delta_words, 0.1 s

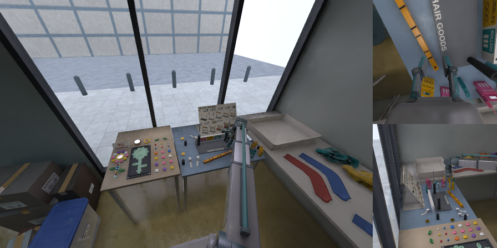R 346 753 739, -22 98 1, -1 -1 100, 36. Base. Camera 823, 0 60 80, 100 0 0

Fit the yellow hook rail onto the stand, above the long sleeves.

R left 49 down 34 near 43 tipaway 1 ccw 17 tipright 9 B500500500
